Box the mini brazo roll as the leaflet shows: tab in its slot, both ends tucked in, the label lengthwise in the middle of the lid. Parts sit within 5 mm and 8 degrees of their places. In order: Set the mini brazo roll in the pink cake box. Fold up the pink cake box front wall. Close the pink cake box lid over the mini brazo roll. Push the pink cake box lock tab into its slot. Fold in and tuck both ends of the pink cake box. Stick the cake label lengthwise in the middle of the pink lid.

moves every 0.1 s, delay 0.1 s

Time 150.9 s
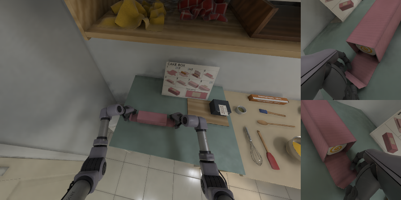C557 R549693319501599485469515594024t514519607i523573610m505544575r489540567l473538559e571648225 L460693335494599486440485422025t516481607i523425611m505456574r489460566l473462560e432641246 E500557

Rt512507498 Lt502497501i500499499
Rt505504500i500501500m500500499r500500499 Lt500498501i500502498
Rt500509500i499488495m500500497r500500498l500500499 Lt500497501i500504498
Rt497516498i498476489r500500497l500500497 Li500504500
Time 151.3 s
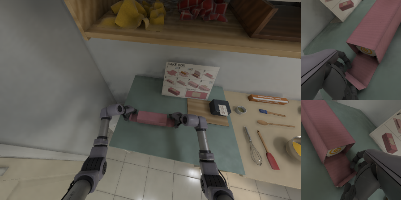C557 R548692320500599484469515594026t520521606i524580613m505544575r489540566l473538559e570648226 L461693335494599486440485422028t512483607i524423610m505456574r489460566l473462560e433641246 E500557

Rt496522495i498475487m500500497r500500497 Lt504492500i500506499m500500499r500500499l500500499
Rt497491504i501508504m500500502r500500502l500500502 L503506495499499500500t505483496i499514495m500500497r500500497l500500497
Rt499485505i501515507l500500503 Lt505475493i498519492
Rt500481505i502519507r500500502 Lt505479494i499513496m500500497r500500497l500500498
